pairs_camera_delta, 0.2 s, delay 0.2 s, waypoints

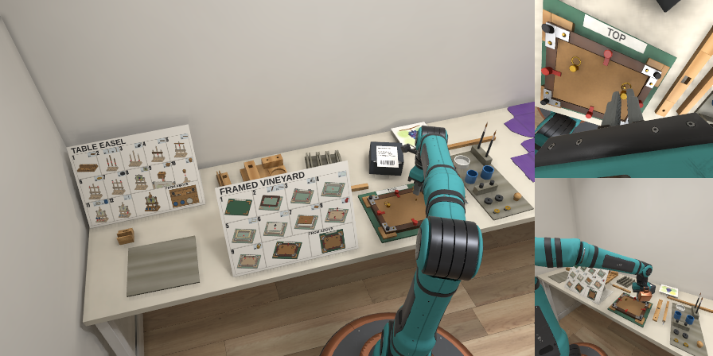R 518 40 1547, 5 71 71, 66 -56 50, 12. Base. Camera 2008, -6 -71 -70

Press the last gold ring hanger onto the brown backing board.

position x=+3 y=+8 z=+6 rotation rx=+0.1 ry=+0.5 rz=-0.2 grip=-12 | base forward=+0 left=+0 turn_left=+0.0
